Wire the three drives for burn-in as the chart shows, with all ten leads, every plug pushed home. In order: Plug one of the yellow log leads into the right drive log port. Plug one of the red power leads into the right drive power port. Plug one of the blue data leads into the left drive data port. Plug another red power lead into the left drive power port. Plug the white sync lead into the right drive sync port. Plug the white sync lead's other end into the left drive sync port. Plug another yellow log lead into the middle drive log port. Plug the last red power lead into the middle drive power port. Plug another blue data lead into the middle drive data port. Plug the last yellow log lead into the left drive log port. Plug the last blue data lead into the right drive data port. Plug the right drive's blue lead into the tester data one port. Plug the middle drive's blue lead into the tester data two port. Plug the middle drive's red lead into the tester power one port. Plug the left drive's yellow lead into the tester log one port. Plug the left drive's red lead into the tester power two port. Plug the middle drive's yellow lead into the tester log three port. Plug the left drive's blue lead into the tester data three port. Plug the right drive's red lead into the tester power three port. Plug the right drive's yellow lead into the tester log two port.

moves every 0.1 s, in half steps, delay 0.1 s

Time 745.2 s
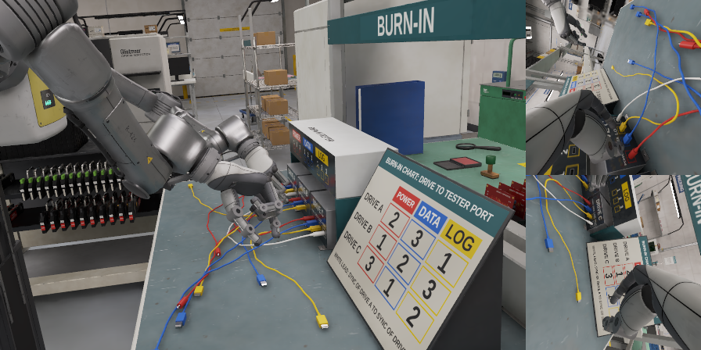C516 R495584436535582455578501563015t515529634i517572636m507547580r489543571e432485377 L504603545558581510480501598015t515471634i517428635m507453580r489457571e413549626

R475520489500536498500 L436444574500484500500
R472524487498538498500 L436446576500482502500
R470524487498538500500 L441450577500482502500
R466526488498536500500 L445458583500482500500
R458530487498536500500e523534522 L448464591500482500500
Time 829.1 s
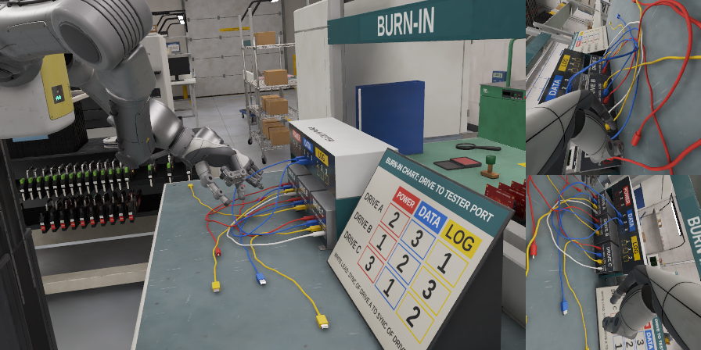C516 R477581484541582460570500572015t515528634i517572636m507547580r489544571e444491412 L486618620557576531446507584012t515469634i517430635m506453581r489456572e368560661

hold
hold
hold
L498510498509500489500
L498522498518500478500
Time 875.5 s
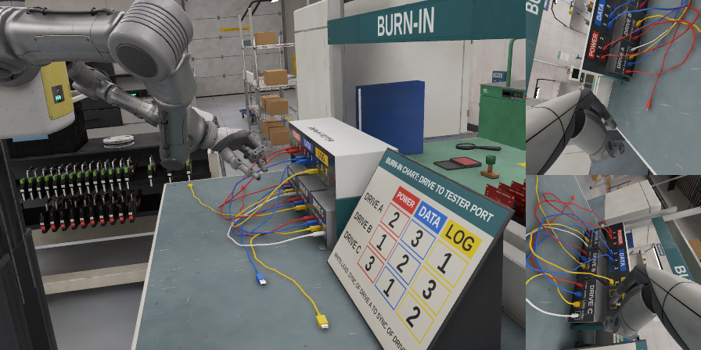C516 R492578516565574483542483589014t515529634i517572635m507547580r489543571e456497429 L444587667514582555403501524015t515471635i516427636m507453580r489456571e335525682

R516504395495520511500 L459530513502462502500
R510504392495520513500e459468442 L441542513504462500500
R506504393495520511500e460468450 L425558511504462500500
R500504395495520511500e458472453 L423574509502468502500
R496504398495520511500e456474453 L433582510502474502500
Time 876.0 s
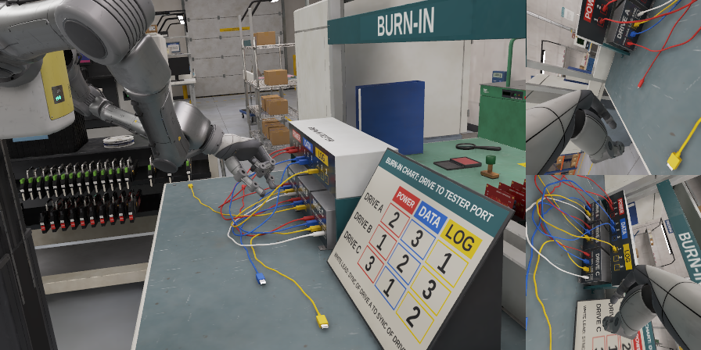C516 R495579487553579469559492581014t515529634i517572635m507547580r489543571e445489413 L430599671494581558401500490015t515471635i516427636m507453580r489456571e329540675

R493504408495516511500 L453576510502480500500
R487504423495514509500 L469566508502486500500
R467502443497510506500 L479552507500490500500
R445500462498506502500 L484536504500492500500
R434500469498504502500 L490518501
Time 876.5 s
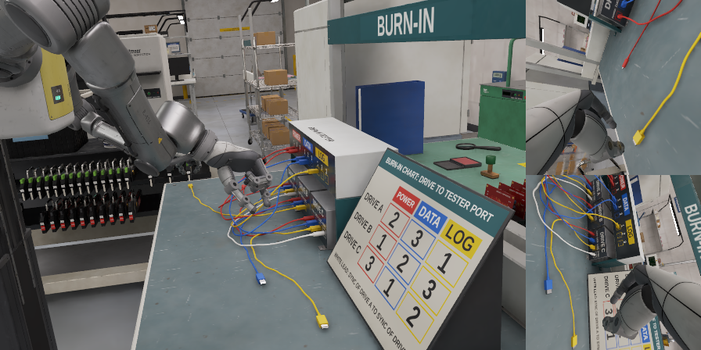C516 R490581467543582461568499573014t515529634i517572635m507547580r489543571e434484402 L420616673486581557403500475015t515471635i516427636m507453580r489456571e322550666

R436500471498504502500e460510468
R459498481
hold
hold
hold
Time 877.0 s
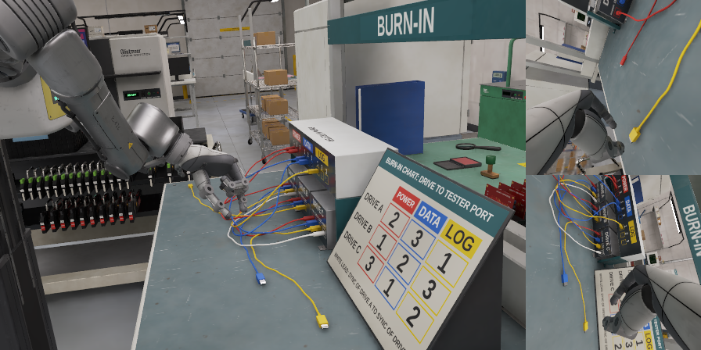C516 R479580462541582460570500572014t515529634i517572635m507547580r489543571e426486396 L419618673485581557403500474015t515471635i516427636m507453580r489456571e322552665

L498500500
hold
L496498500
R496500500 L496498500
hold
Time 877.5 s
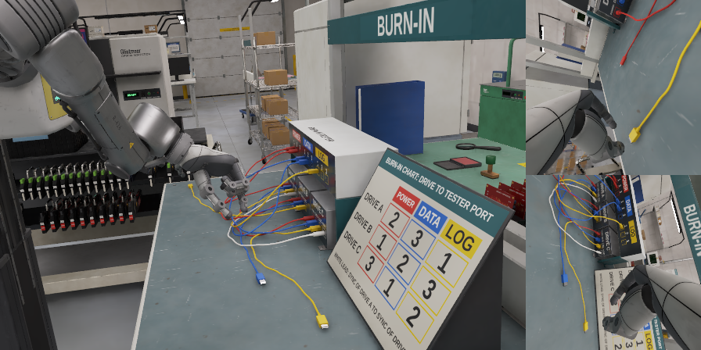C516 R479581462541582460570500572014t515529634i517572635m507547580r489543571e426486396 L419618673485581557403500474015t515471635i516427636m507453580r489456571e322552665

L498500500
hold
hold
L498514500
L500530502
L500540502500502502500
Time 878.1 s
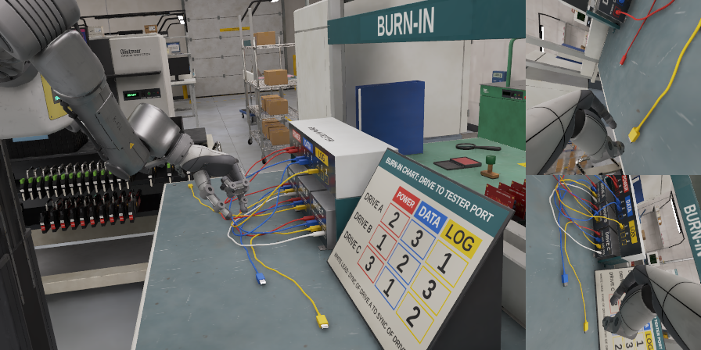C516 R479581463541582460570500572014t515529634i517572635m507547580r489543571e426486396 L419619674485581557403500474015t515471635i516427636m507453580r489456571e321552664

L500540502
L500534500
L500526498
L498514500
hold
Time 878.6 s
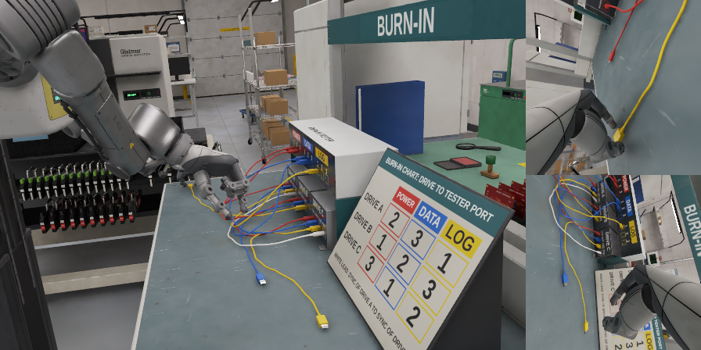C516 R479581463541582460570500572014t515529634i517572635m507547580r489543571e426486396 L419629674485581557403499475015t515471635i516427636m507453580r489456571e323557661

L496504500
L496504500500500500500t501496500i500503500
Lt501492500i500506500
Li501506500
Lt501492499i501508499
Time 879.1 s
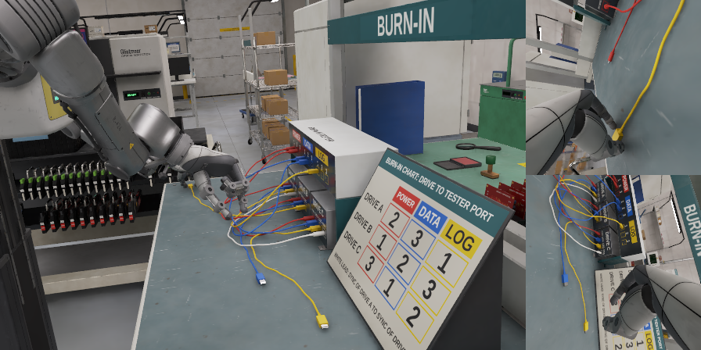C516 R479581463541582460570500572014t515529634i517572635m507547580r489543571e426486396 L419629674485581557403500475012t515469635i516429636m507453580r489456571e323557661

Lt501491499i501508499
Li501507500
Li501506500
Lt501492498i501505498
Lt502484494i503514494m500500497r500500498
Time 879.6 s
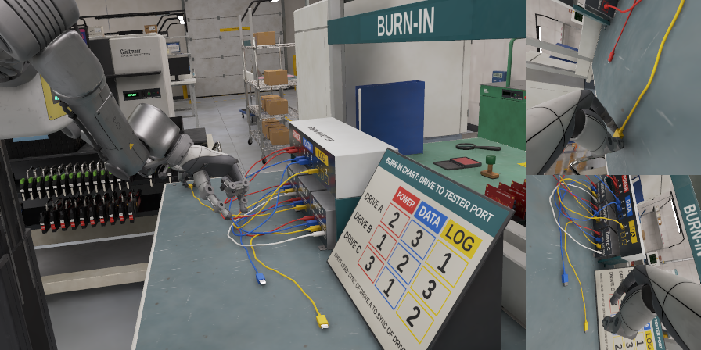C516 R479581462541582460570500572014t515529634i517572635m507547580r489543571e426486396 L419629674485580557403500475004t516465636i517435637m507453580r489456571e323557661

Lt503475490i504522490r500500497
Lt503473489i504523490m500500496r500500497
L498504500t503474490m500500497r500500497
Lt502475490m500500497r500500497
Lt502475490m500500497r500500497
Lt502475490m500500497r500500497
